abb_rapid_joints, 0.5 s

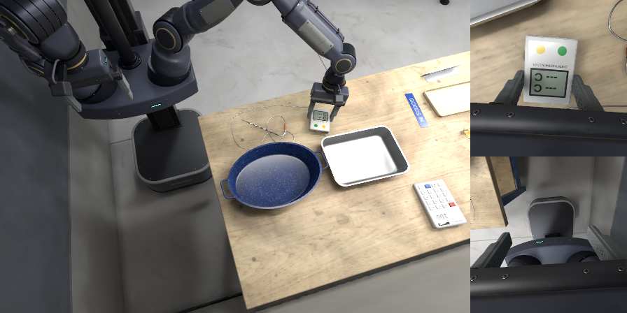R joints -50 23 -9 79 -11 92 43, 377 1 324, 0 0 -100, 0 -100 0, 110. L joints 51 37 -7 68 9 56 -88, 406 626 28, 23 -12 -97, -44 -90 1, 67. Torso joints 522. Camera 819 210 819, -40 9 -91, 27 96 -2
T_ROB_R: MoveAbsJ [-49.9,23.3,-8.6,78.9,-11.5,91.5,42.6], vmax, fine, tool0;
T_ROB_R: g_MoveTo 110.0;
T_ROB_L: MoveAbsJ [50.5,37.5,-6.9,68.4,9.3,56.3,-87.8], vmax, fine, tool0;
T_ROB_L: g_MoveTo 67.1;
Set_torso [522.4];

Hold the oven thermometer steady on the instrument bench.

T_ROB_L: MoveAbsJ [50.6,38.4,-6.4,68.7,9.2,55.5,-89.2], vmax, fine, tool0;
T_ROB_L: g_MoveTo 86.1;
